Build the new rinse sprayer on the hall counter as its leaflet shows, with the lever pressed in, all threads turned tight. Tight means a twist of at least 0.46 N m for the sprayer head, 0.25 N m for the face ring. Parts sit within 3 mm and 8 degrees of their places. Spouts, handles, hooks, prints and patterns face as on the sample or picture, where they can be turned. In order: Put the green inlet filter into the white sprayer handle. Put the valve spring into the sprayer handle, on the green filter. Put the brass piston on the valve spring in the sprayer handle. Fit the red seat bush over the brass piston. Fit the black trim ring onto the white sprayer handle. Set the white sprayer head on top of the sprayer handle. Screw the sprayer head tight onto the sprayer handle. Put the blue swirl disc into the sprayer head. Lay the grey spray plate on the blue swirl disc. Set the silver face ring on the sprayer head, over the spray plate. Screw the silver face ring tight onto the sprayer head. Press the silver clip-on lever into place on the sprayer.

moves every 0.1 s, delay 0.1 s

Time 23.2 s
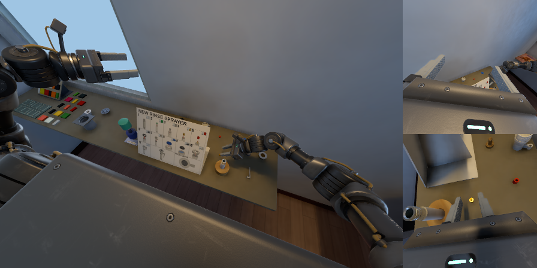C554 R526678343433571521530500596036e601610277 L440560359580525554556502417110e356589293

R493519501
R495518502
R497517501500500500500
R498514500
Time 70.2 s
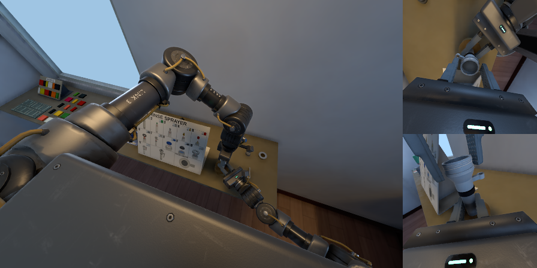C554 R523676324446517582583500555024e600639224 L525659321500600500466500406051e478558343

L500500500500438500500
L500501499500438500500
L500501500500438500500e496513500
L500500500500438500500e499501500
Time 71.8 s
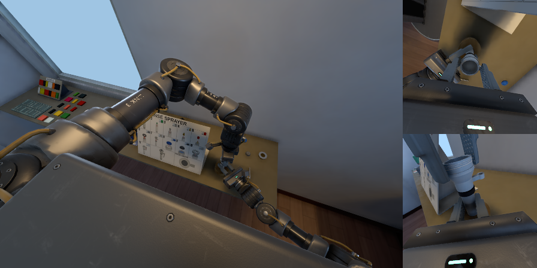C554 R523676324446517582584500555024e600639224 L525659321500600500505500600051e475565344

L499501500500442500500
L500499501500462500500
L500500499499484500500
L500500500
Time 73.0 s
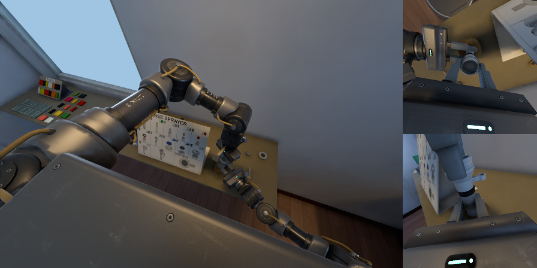C554 R523676324446517582584500555024e600639224 L525660321500600500454500589040e475564344

L500500499501558500500
L500500500501558500500
Re500500499 L500500500500558500500e507485497
L500501500500559500500
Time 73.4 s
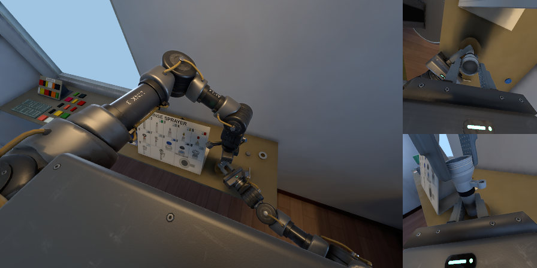C554 R523676324446517582584500555024e600639224 L525659321500600500532500595040e478559343

L500500500500559500500
Re500500499 L500500500501558499500e507485496
L500500500500557499500
L500500500500558499500
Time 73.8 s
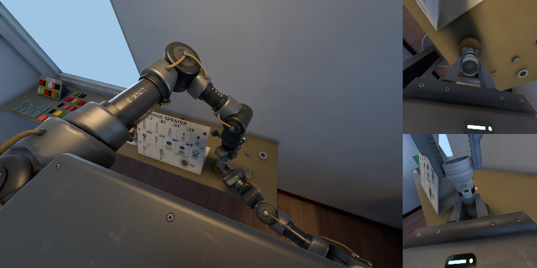C554 R523676325446517582584500555024e600639224 L525660321500600500591500541040e481553342

L500500500500558499500e501498499
L500500500501558499500e501501499
Re501499502 L500501500500558499500e499502501
L500501500500559499500
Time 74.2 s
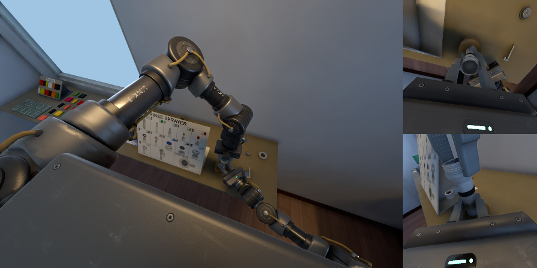C554 R523676324446517582584500555024e599639224 L525660321500600500593500463040e482551341

L501501500500559499500e498501501
L501500500500559499500
L501500500500558499500e498503501
L500500500500558499500
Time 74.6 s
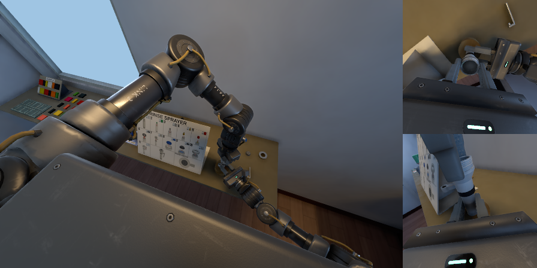C554 R523675324446518582584500555024e600639225 L525659321500600500536500407040e483549340

L500501500500558499500e497503502
L500501500500558499500e497501502
L501500500500558499500e496505502
Re500500500 L501500500500558500500
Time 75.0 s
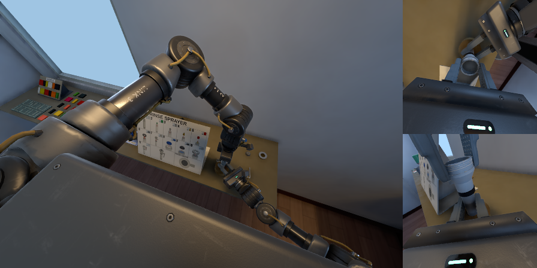C554 R523676324446518582584500555024e600639225 L525660321500600500457500410040e483550341

L501500500500559500500e499501501
L500500500500558500500
L499501499500558499500
L500500500500558500500
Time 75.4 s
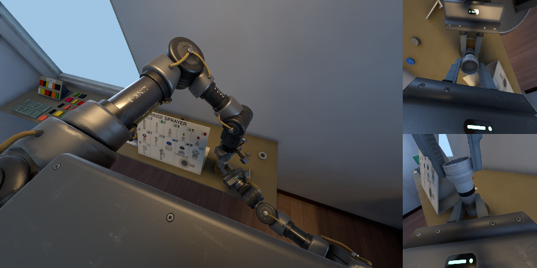C554 R523676324446517582584500555024e600639225 L525660321500600500405500468040e483551341

L501500499500547500500
L501500499500525500500
hold
hold
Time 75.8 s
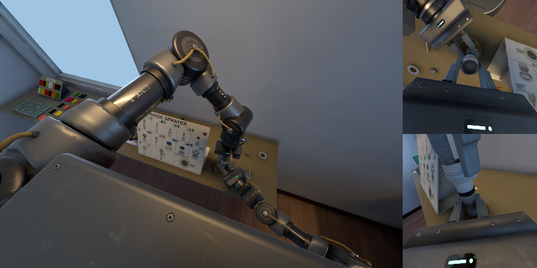C554 R523676324446517583584500554024e599639224 L525660321500600500404500528040e485547339

R499500500500500500500 L499500500500499500500
hold
hold
hold
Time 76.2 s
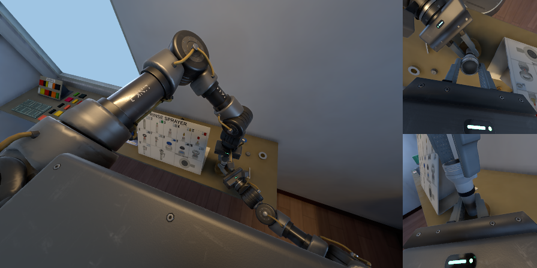C554 R523676324446517583584500554024e600639224 L525660321500600500404500529040e485547339

hold
R500501500 L500501500500505500500
L500501500500510500500
L500500500500512500500
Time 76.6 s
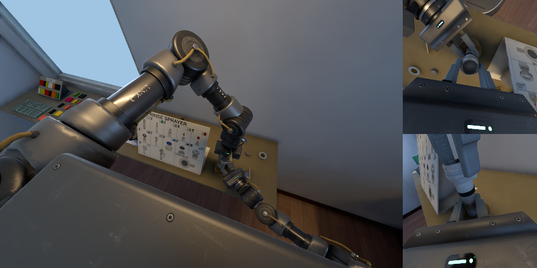C554 R523676324447517583584500554024e599639224 L525660321500600500405500530040e485547339

L500500500500510500500
hold
L500500500500504500500
hold
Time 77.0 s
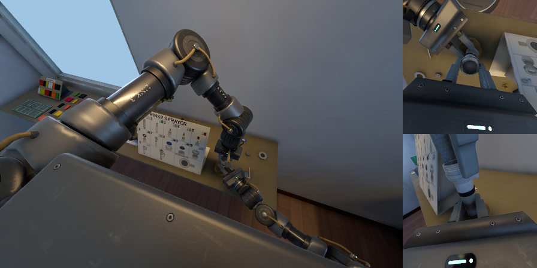C554 R523676324448517584585500553024e599639224 L525660321500600500409500540040e486546338

hold
R499500500500498500522 L499500500500502500514
hold
hold
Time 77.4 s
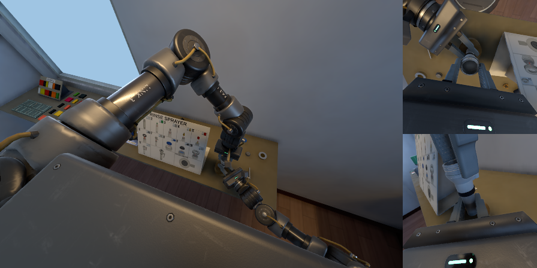C554 R523676324448517584585500553024e599639224 L525660321500600500409500541040e486546338

L500500500
hold
hold
hold
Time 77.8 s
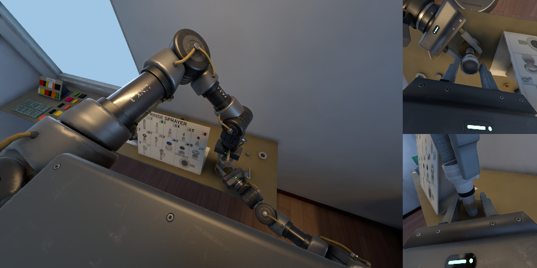C554 R523676324447517583584500554046e599639224 L525660321500600500410500543053e486546338

hold
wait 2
R506499490500500500511 L500489500
R514496479 L501476499500497499500
R523494467499501499500 L507465494499487495500
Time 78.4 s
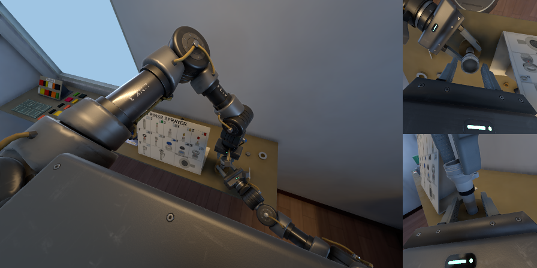C554 R524676322447517583584500554056e600639223 L525658321500600500410500543054e486545338

R529493463498502498500 L514460486497476490500
R531496472495503497500 L523454478493466486500
R532499489493504496500 L530448471490460484500
R533504513491505495500 L535447467487457483500e488481501
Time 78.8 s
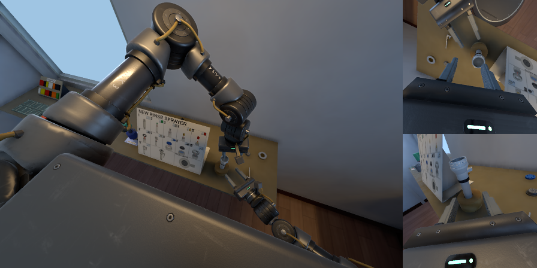C554 R536674310450523583586500552057e610634212 L532640315515599497401516508054e479536341

R534508531489507494500 L537448466485457484500
R532509547487508493500 L537451465482459485500
R530510556485510493500 L537451465479460485500
R527509561486511494500 L536452466477461485500
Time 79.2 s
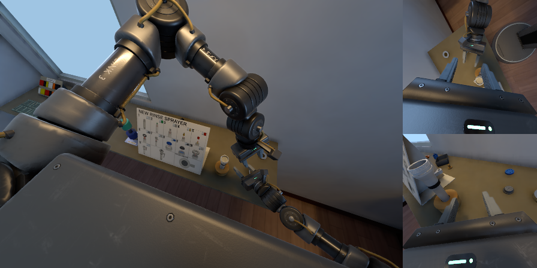C554 R549677324461540583590500543057e616630218 L547619301540591493420530448054e475529341

R525507562487512495500 L534454468475462485500
R525505563487512495500 L533454467473464486500e508494494
R526503562488513496500 L531456468472468487500e509493493
R526502558490513497500 L526464474478477490500
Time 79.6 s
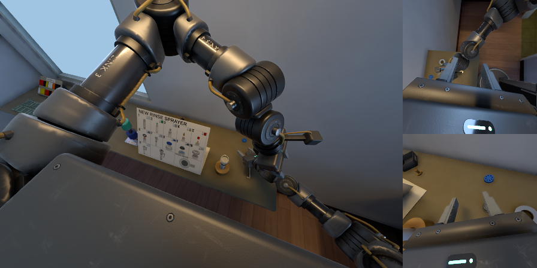C554 R560679349477557579596500527057e613628238 L561600287562578489464516408054e478526339

R523502550491512498500 L518476483485486494500
R517504538492509498500 L510487491492493497500
R510507524494507499500
R505506511 L500500499
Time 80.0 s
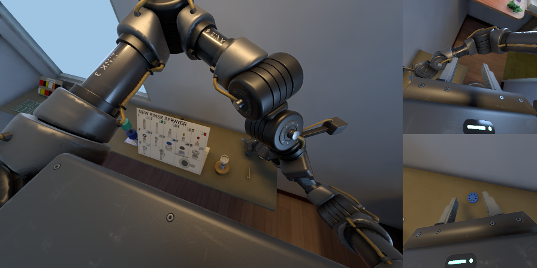C554 R568681367490566574599500513057e605624257 L567591281570571487482500402054e481524336

hold
hold
hold
hold
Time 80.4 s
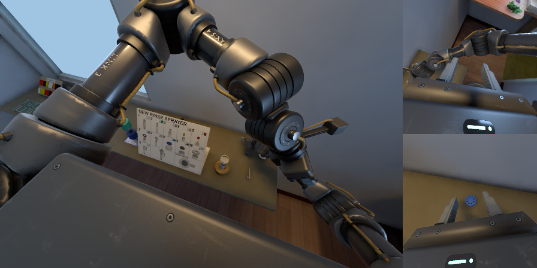C554 R569681369492567573599500510057e603624261 L567591281570571487482500402054e481524336

R498511504499500500490
R497520507
R496521508500499499500
R498516507
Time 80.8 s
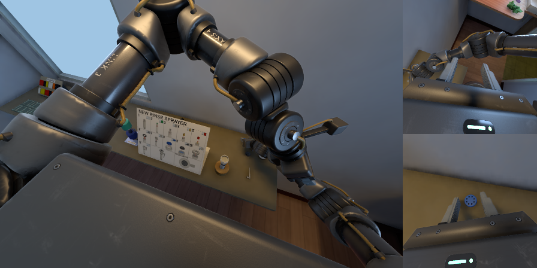C554 R568687371492568573599500511047e600624262 L567591281570571487482500402054e481524336

R499510504
hold
hold
hold
R501500500500500500482
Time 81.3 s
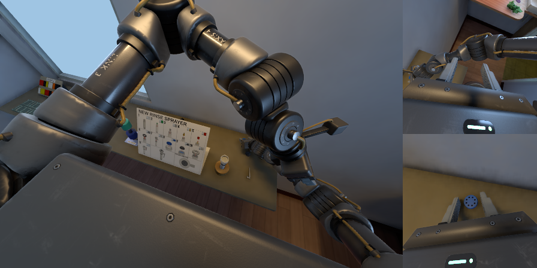C554 R567690372492568573599499511047e597624264 L567591281570571487482500402054e481524336

hold
hold
hold
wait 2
R500488498 L500493506500497500500
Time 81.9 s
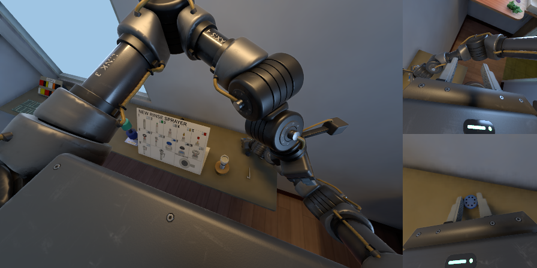C554 R568690372492568573599500511031e597624264 L567591281570571487482500402054e481524336

R499476495 L501486513500495500500
R495465488500498500500 L501478519500492500500
R490461480500496500500 L501474521500491500500
R483457469500494501500 L501477519500492500500
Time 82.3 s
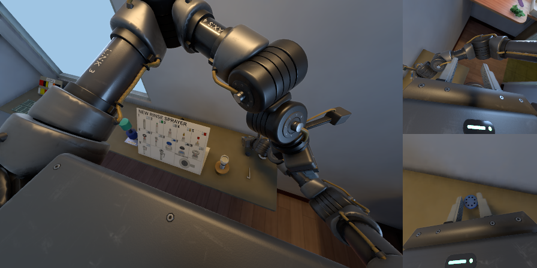C554 R567682370491568573599499512031e602623262 L567586285570571491488500401054e479520335

R476455458500493501500e523499477 L501483514500494500500
R471459451499492500500e518501477 L501492507
R469464448499492500500 L500497502
R467469447500492500500
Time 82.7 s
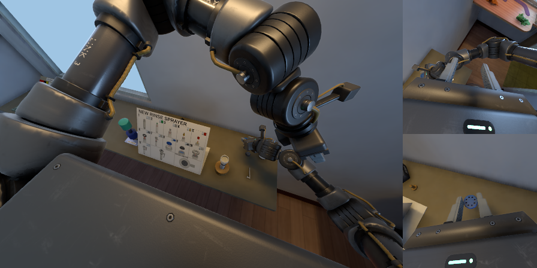C554 R559664355485568572598500521031e611622253 L568579291571571497497500400054e475514335

R464473444500492500500
R463478442500491500500
R462484442499491501500
R463491445499491501500
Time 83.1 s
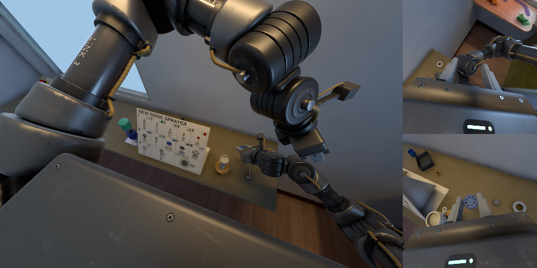C554 R545652333477568570595499531031e615623247 L568579291571571497497500400054e475514335

R464497452499492500500
R471503468499493500500
R478505484499495500500
R488504495500497500500
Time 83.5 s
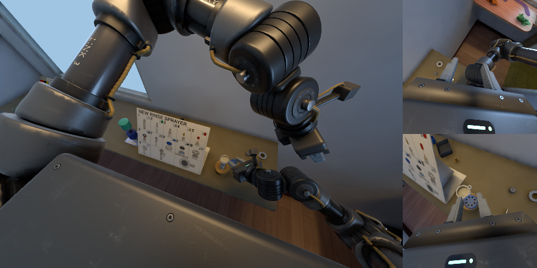C554 R532650314470568567591500541031e612626244 L568579291571571497497500400054e475514335

hold
hold
hold
R496502507
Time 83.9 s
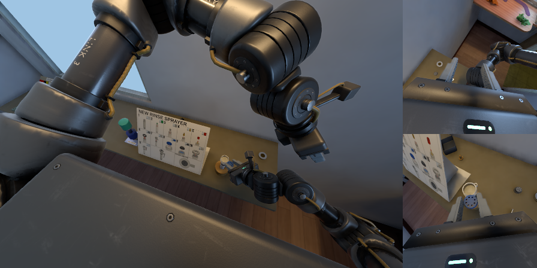C554 R529651313468568566590500544031e610628243 L568579291571571497497500400054e475514334

R493503514
R491503518
R492503516
R494503513
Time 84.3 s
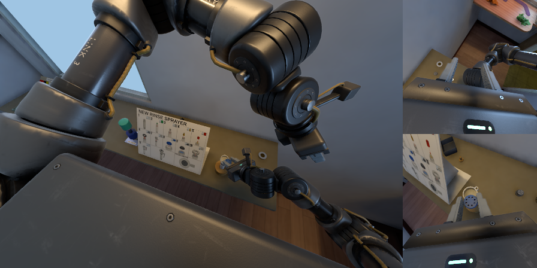C554 R527652317468568566590500544031e608628246 L568579291571571497497500400054e475514335

R495503509
R497502506
R497503504
R498503503
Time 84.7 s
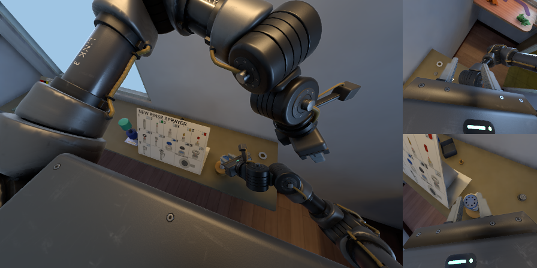C554 R525653322468568566590500544031e605629248 L568579291571571497497500400054e475514335

R499504501
R500504500
hold
R500502499
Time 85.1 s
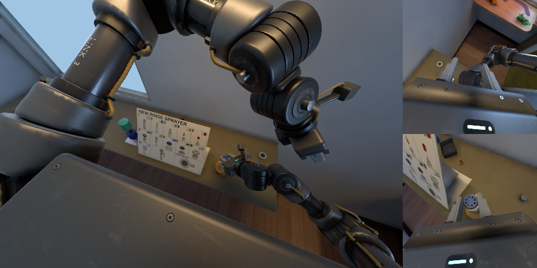C554 R524654322468568566590500544031e605630247 L568579291571571497497500400054e475514334

R500502500
hold
hold
hold
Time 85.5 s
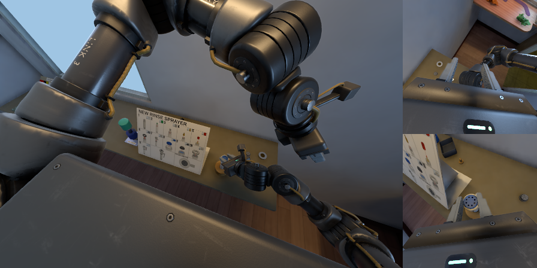C554 R524655322468568566590500544031e604630247 L568579291571571497497500400054e475514335

R500501500500500500512
hold
hold
hold
hold
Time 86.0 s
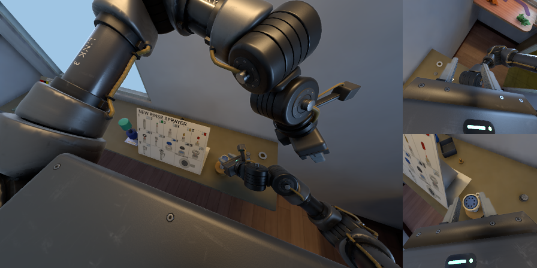C554 R525655322468568566590500544043e604630246 L568579291571571497497500400054e475514335

hold
hold
R502489494500500500505 L500494506500498500500
R506478489 L501486512501495500500
R512474491500502500500 L501477519501493500500
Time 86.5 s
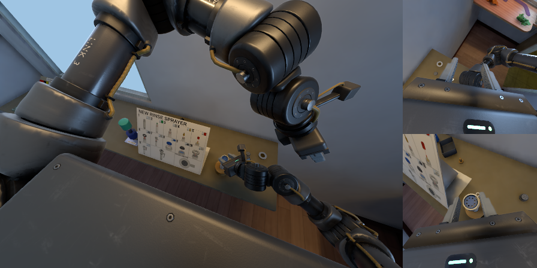C554 R525654322468568566590500544043e605630247 L568578292571571498497500400054e475514334

R520480498499505500500 L501474521500492500500
R534492511498509499500 L501477520500493500500
R547505522498511499500 L501484515500495500500
R553522529498512500500 L501492508
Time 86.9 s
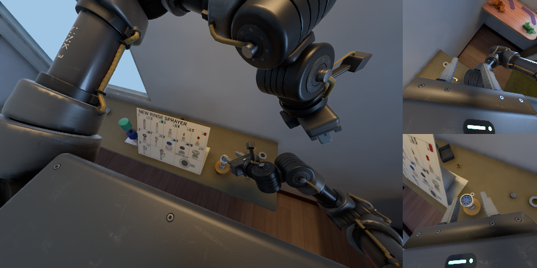C554 R533645321472568568593500538048e611621257 L568569300571571506507500400054e472507333

R554534531498512500500
R553544531499511499500
R548549530499510499500
R541554527500509499500
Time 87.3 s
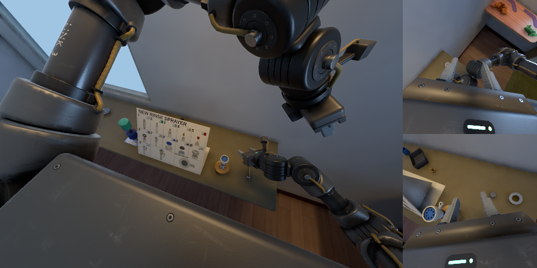C554 R553657333483571569597501523048e616623244 L568567302570571507510500400054e470506333

R534553525500509499500
R524544518500507499500
R514532512500504500500
R506518506500502500500
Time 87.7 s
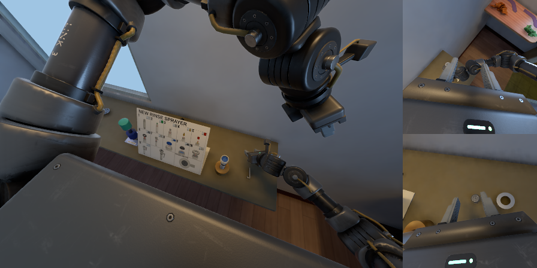C554 R567677343492572569599500511048e614626241 L568567302570571507510500400054e470506332

hold
hold
hold
hold
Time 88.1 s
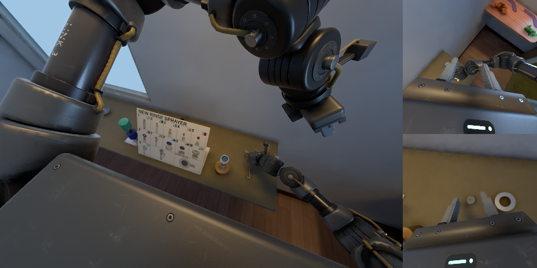C554 R569682344493572569600500510048e612627242 L568567302570571507510500400054e470506332

R499509503500500500490
R498517506
R498520507
R499516506501500500500
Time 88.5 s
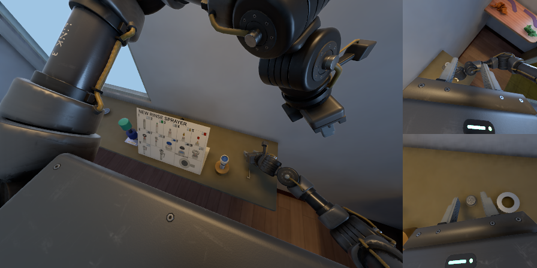C554 R568686346493572569600500510041e611628243 L568567302570571507510500400054e470506332

R500510503
hold
hold
hold
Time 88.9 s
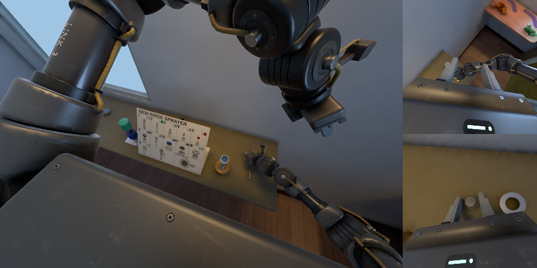C554 R568689347493571570600500510038e609629243 L568567302570571507510500400054e470506332

hold
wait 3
R500500500500500500482
hold
hold
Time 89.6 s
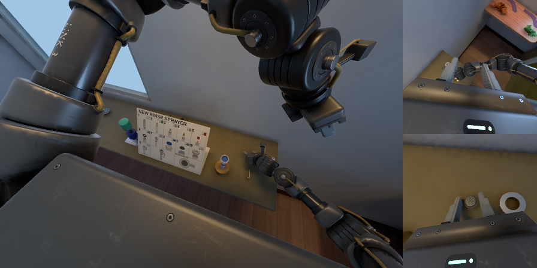C554 R568689347493571570600500510031e609629243 L568567302570571507510500400054e470506332

hold
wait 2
R500489498
R499477496
R495468491500498500500
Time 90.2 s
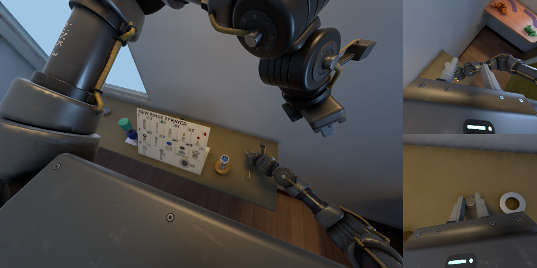C554 R568688347493571570600500510024e609629243 L568567302570571507510500400054e470506332

R488467484500495500500
R477465475500492500500
R467464467500490500500
R460465461499489500500
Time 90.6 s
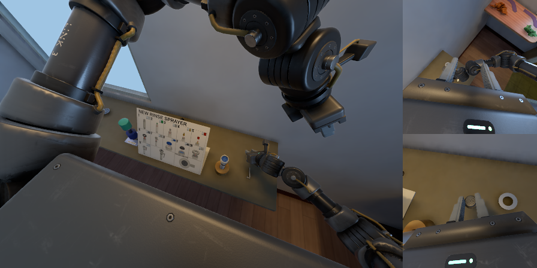C554 R564674341489571570599500515024e615626241 L568567302570571507509500400054e470506332

R457467459499489500500
R455469458500489500500
R455471460500489500500
R455473464499490501500
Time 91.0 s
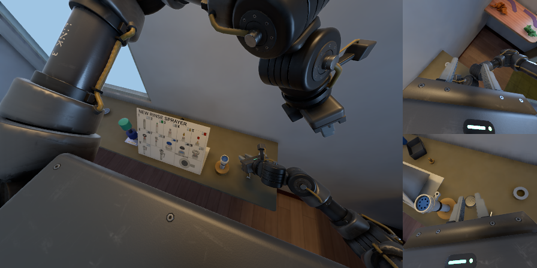C554 R547661325479571567596500530024e616625239 L568567302570571507510500400054e470506332

R459477471499491501500
R469487484499492500500
R478494495499494499500
R488499500
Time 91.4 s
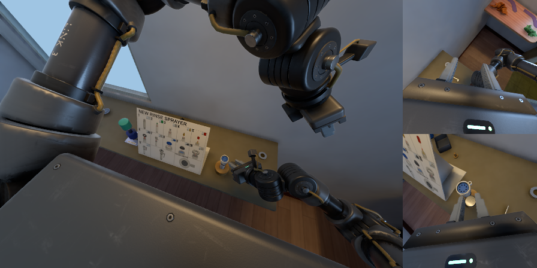C554 R532651313471571564591500541024e613623250 L568567302570571507510500400054e471506332

R496500500500499500500
hold
hold
hold
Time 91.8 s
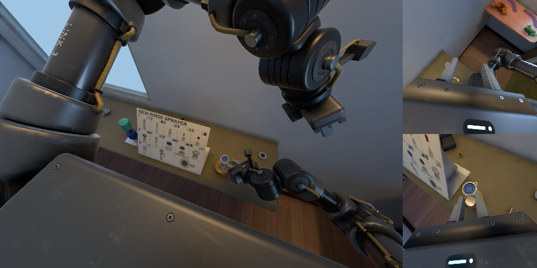C554 R529651313469571563590500544024e611622254 L568567302570571507510500400054e470506332

R496502508
R492503515
R491503517
R492502515
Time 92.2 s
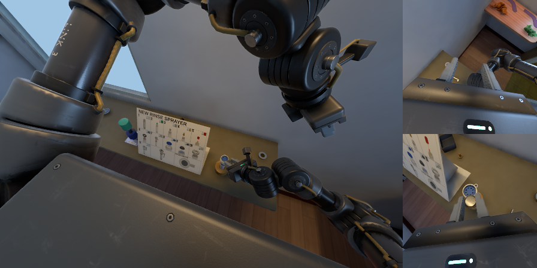C554 R528651316469571563590500544024e609622255 L568567302570571507510500400054e470506332

R494502513
R495502510
R497502507
R498503504
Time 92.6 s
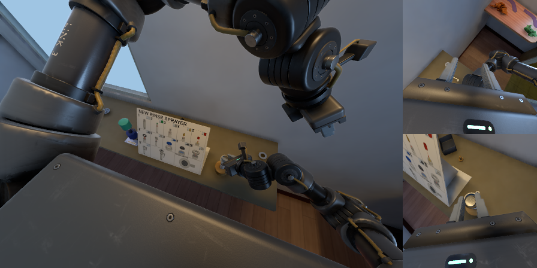C554 R525652321469571563590500544024e606623258 L568567302570571507510500400054e470506332

R499503502
R499504500
R500504500
R500504500
